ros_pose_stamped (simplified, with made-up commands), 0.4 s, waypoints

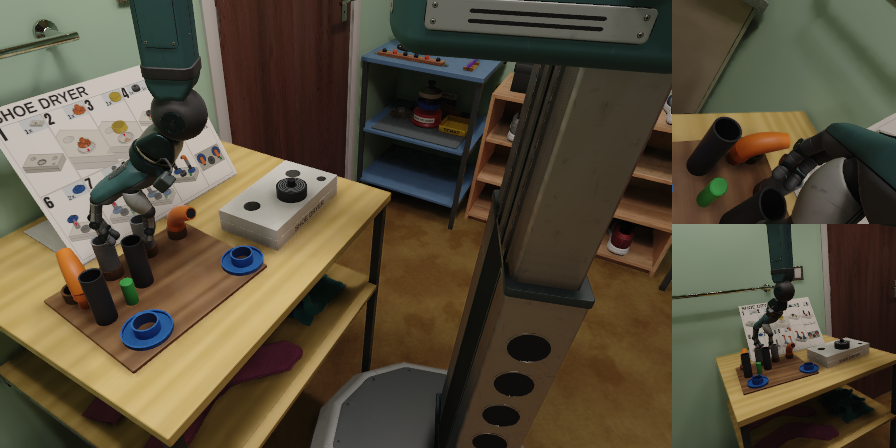R 548 122 113, 0 1 -100, 98 21 1, 41, tips 15 19 124, 24 74 125, 6 75 125. Base. Camera 104 637 577, 15 -79 -59, -98 -20 2
pose: {position: {x: 0.5476, y: 0.1225, z: 0.1127}, orientation: {x: 0.629, y: 0.777, z: 0.003, w: 0.000}}
gripper: {position: 0.0406}
thumb: {thumb_x: 0.0148, thumb_y: 0.0190, thumb_z: 0.1240}
index: {index_x: 0.0242, index_y: 0.0745, index_z: 0.1252}
middle: {middle_x: 0.0062, middle_y: 0.0747, middle_z: 0.1252}
base: {forward: 0.0000, left: 0.0000, turn_left: 0.000}

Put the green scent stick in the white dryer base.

pose: {position: {x: 0.5425, y: 0.1550, z: 0.1009}, orientation: {x: 0.653, y: 0.756, z: 0.030, w: -0.034}}
gripper: {position: 0.0294}
thumb: {thumb_x: 0.0149, thumb_y: 0.0251, thumb_z: 0.1241}
index: {index_x: 0.0242, index_y: 0.0682, index_z: 0.1252}
middle: {middle_x: 0.0062, middle_y: 0.0680, middle_z: 0.1253}
